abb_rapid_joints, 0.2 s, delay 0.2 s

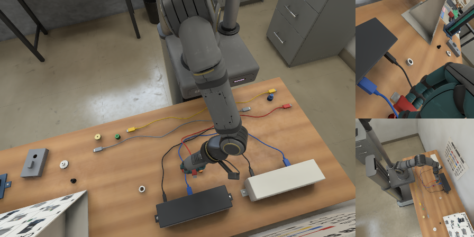R joints 30 45 28 111 106 -60 -33, 428 -138 114, 0 0 -100, -12 -99 0, 12, tips 13 27 104, 17 51 105, 4 52 105. Torso joints 584. Base. Camera 591 -180 769, -49 5 -87, 25 96 -8
MoveAbsJ [30.3,45.1,28.1,111.4,105.6,-59.7,-33.0], vmax, fine, tool0;
g_MoveTo 11.8;
Set_thumb [12.6,27.3,104.4];
Set_index [17.3,51.5,105.1];
Set_middle [4.0,51.9,105.1];
Set_torso [584.3];
Set_base [0.0,0.0,0.0];

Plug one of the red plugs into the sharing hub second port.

MoveAbsJ [24.7,55.9,24.2,105.8,96.1,-56.3,-29.2], vmax, fine, tool0;
g_MoveTo 0.0;
Set_thumb [14.3,44.4,98.2];
Set_index [17.6,40.0,101.2];
Set_middle [3.7,45.9,102.5];
Set_base [0.0,0.1,0.0];
